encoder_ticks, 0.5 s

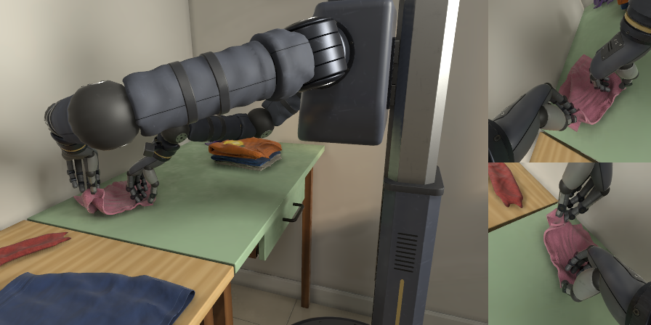R joints 49 -3 -69 79 12 -82 62, 543 123 816, 0 0 -100, 99 13 0, 22, tips 15 31 122, 21 67 124, 4 69 124, -13 67 122, -27 69 109. L joints 73 49 -84 82 94 -48 -24, 616 222 880, 0 0 -100, -64 77 0, 1, tips 14 -38 125, 21 -54 126, 4 -55 126, -13 -48 122, -28 -49 110. Torso joints 684. Base. Camera -75 823 1201, 39 -87 -31, -92 -40 -4
2606,2015,1260,2944,2187,1117,2753,22,15,31,122,21,67,124,4,69,124,-13,67,122,-27,69,109,2883,2607,1097,2980,3119,1507,1777,1,14,-38,125,21,-54,126,4,-55,126,-13,-48,122,-28,-49,110,684,0,0,2048

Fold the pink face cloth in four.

2630,2020,1232,2931,2215,1131,2774,0,20,67,107,20,45,118,4,56,121,-13,62,122,-27,64,109,2883,2606,1097,2980,3119,1507,1778,0,22,-84,99,19,-27,113,5,-41,119,-13,-47,121,-28,-50,110,684,0,0,2048
